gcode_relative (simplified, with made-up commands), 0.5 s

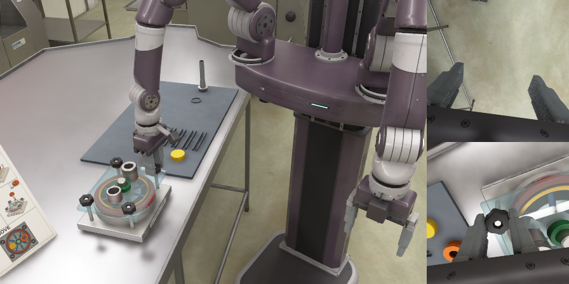R 392 -291 909, 0 0 -100, 98 19 0, 32. L 377 311 993, 0 0 -100, 0 100 0, 94. Base. Camera 1026 430 1630, -64 -52 -56, -61 79 -3

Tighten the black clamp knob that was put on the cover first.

T1 G91 G1 X0.0 Y0.0 Z0.0 A0.0 B0.0 C-22.6 S22.5
